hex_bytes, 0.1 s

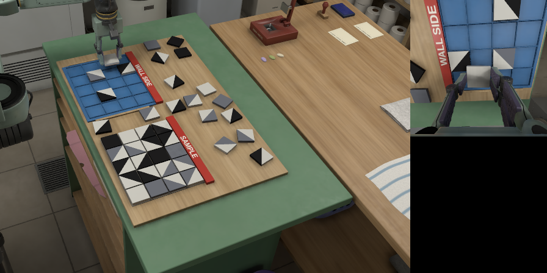R -233 1011 1367, 0 100 1, -92 1 -39, 47. Base. Camera 1081, 5 70 71, 100 -8 0

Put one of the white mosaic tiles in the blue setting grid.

7BD8B782E80080A7D3A6D800800800
